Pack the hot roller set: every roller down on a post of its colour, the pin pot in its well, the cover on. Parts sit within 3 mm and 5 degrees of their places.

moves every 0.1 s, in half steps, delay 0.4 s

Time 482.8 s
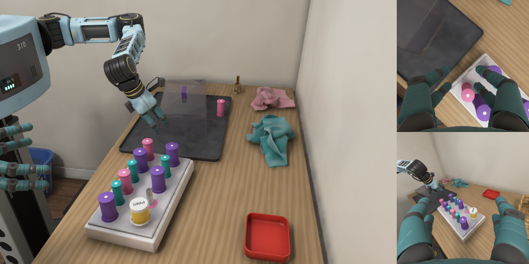C532 R424590370577526558556517419112t519434631i519566631m481566631r481434631e328623367 L471628471537590521550499414043t519530631i519470631m481470631r481530631e441572535

L581516629502524498500
L581516629501526496500e458504582
L581516627501526496500e458500570
L583516627501526496500
L583518629501524496500
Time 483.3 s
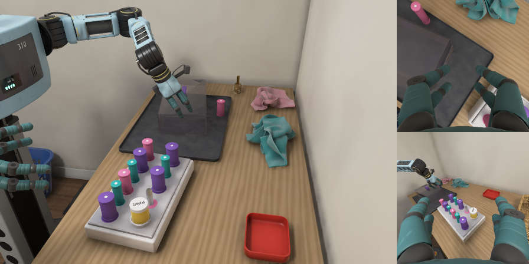C532 R424590371577526558556517419112t519434631i519566631m481566631r481434631e328623367 L490630498541590516537500407043t519530631i519470631m481470631r481530631e434573558

L583516629501522496500
L583518627499522496500
L580518625499520496500
L575522615500518498500
L566524605502514498500
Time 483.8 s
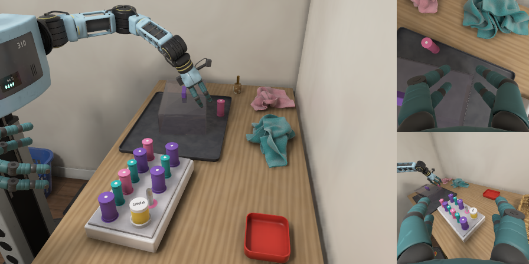C532 R424590371577526558556517419112t519434631i519566631m481566631r481434631e327622368 L508634525544589509519500402043t519530631i519470631m481470631r481530631e427574570

L553526580
L538526558501506496500
L520526532
L508520513500500498500
L500516502
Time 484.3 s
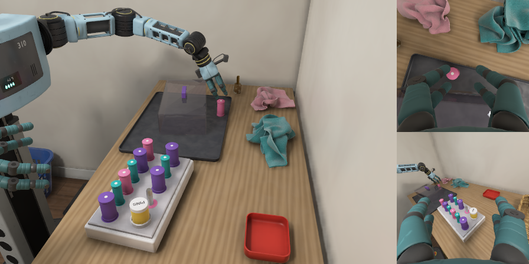C532 R424590371577526558556517419112t519434631i519566631m481566631r481434631e327622368 L522638547546589503507500400043t519530631i519470631m481470631r481530631e426576571

L500510498
hold
hold
hold
hold
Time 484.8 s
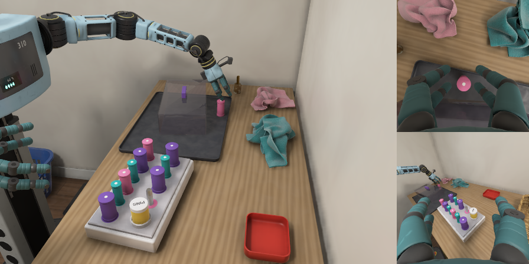C532 R424590371577526558556517419112t519434631i519566631m481566631r481434631e327622368 L526644553547588503506500400043t519530631i519470631m481470631r481530631e427579569

hold
hold
L496498499
L496498497
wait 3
L498510500
L498524500
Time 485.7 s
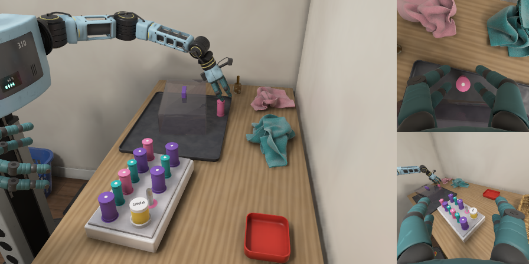C532 R424590371577526558556517419112t519434631i519566631m481566631r481434631e327622368 L526644552547588503506500400043t519530631i519470631m481470631r481530631e427579569

L498532500
L498534500i500501500r500499500
L498524500t500494499i500510498m500509498r500490498
L498516500t500497500i500503500m500503500r500497500
Lt500492498i500512497m500513497r500488497
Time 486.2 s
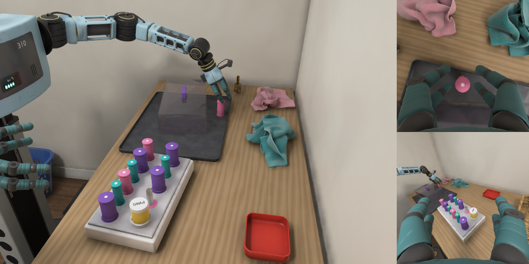C532 R424590371577526558556517419112t519434631i519566631m481566631r481434631e327622368 L526647552547588503506500400043t519530631i519470631m481470631r481530631e428580568

L498502500t500501501i500498501m500498501r500503501
Lm500497501
Lt500497501i500500501m500497501r500502501
Lt500496500r500501500
Lt500495500i500504500
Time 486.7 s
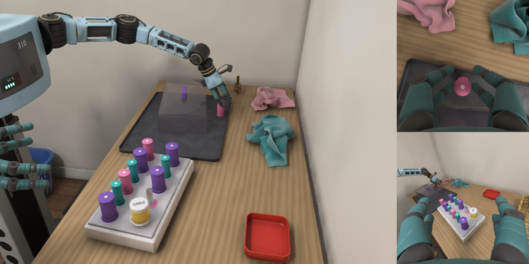C532 R424590371577526558556517419112t519434631i519566631m481566631r481434631e327622368 L526651552547588503506500400029t519524630i519479630m481477630r481523630e428582567

Lt500494498i500511497m500512497r500488497
Lt500499500i500501500m500504500r500495500
Li500500501r500499500
Lt500493498i500510497m500512497r500489497
Lt500485495i500521491m500523492r500478492
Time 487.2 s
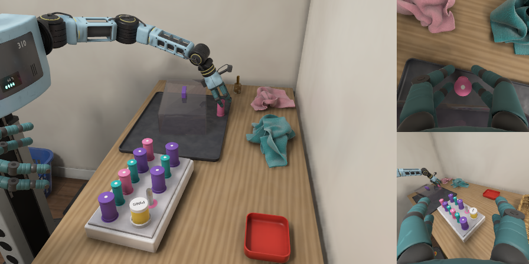C532 R424590371577526558556517419112t519434631i519566631m481566631r481434631e327622368 L526651552547588503506500400024t519521631i519480631m481476631r481524631e428582567

L498500500t500502501i500497501m500502501r500498501
Lm500501501
hold
Lr500497500
Lm500503499r500496499
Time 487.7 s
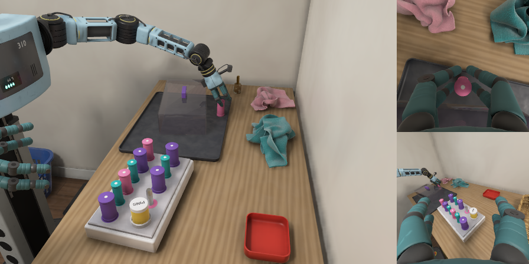C532 R424590371577526558556517419112t519434631i519566631m481566631r481434631e327622368 L526651552547588503506500400001t519511628i519494626m481478631r481522631e428582567

Li500498500m500504499
Lr500495499
L498486500m500505499
L498462500r500495499
L497432492500502500500
L492406481m500506498r500494498
L483396460500506500500
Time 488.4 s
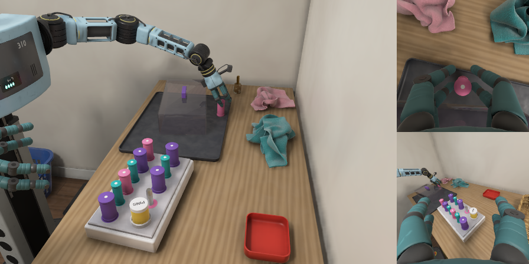C532 R424590371577526558556517419112t519434631i519566631m481566631r481434631e328622368 L526651552547588503506500400025t519521631i519479631m481477632r481523632e428582567

L473400433500510500500e494460513
L464416406500516500500m500507498r500493498e497464504
L455434381500520500500
L448452363500526500500
L445466354500530500500m500508498
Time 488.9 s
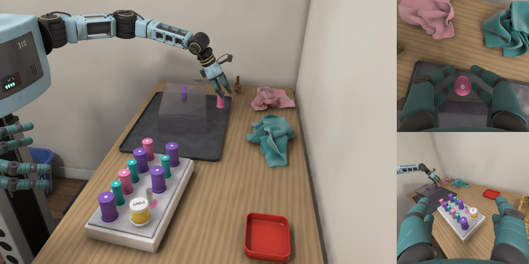C532 R424590371577526558556517419112t519434631i519566631m481566631r481434631e327622368 L525635548547588502504500400025t519521631i519479631m481477632r481522631e426575571

L443476350498534502500r500492498
L443482350498536502500
L441484350498540502500
L443486350500540500500m500509497e530488452
L441486350500542500500r500491498
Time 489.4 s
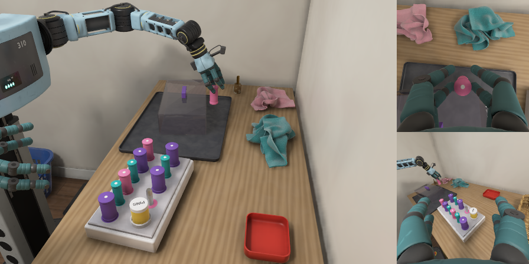C532 R424590371577526558556517419112t519434631i519566631m481566631r481434631e327622368 L515623522547588494487501401025t519521631i519479631m481478631r481522631e428571569

L441486350500542500500
L441484350498544500500m500509497r500491497
L443484352498542500500r500490497
L443484352498542500500m500510498
L441484352498542500500r500490497
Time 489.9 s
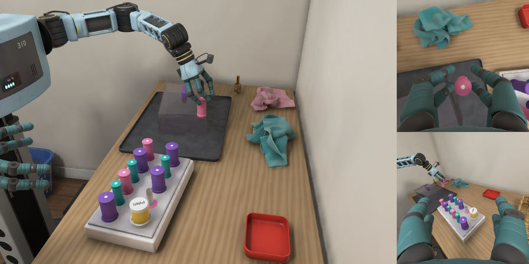C532 R424590371577526558556517419112t519434631i519566631m481566631r481434631e327622368 L503620489543588482459501409025t519521631i519479631m481478631r481522632e434569559

L441484352498542500500e522492404
L441484354498540500500r500489497
L441484354498538500500m500511497
L441486356498536500500
L441490356498532500500
